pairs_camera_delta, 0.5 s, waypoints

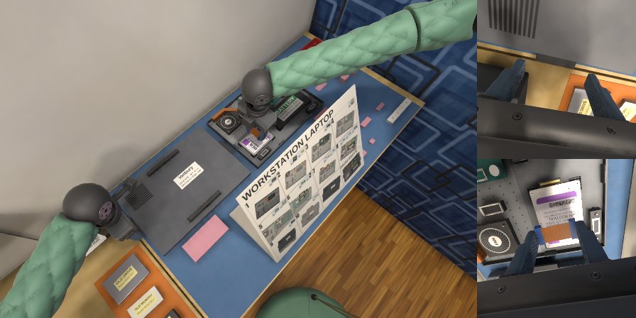R 54 -88 839, 2 43 90, 73 61 -31, 51. L -301 181 725, 2 42 91, 71 63 -31, 80. Base. Camera 793, -2 -42 -90

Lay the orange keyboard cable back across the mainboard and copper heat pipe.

R: position x=-7 y=-33 z=+9 rotation rx=-0.6 ry=-13.6 rz=-29.2 grip=-12 | L: position x=+0 y=+0 z=+0 | base forward=+0 left=+0 turn_left=+0.0
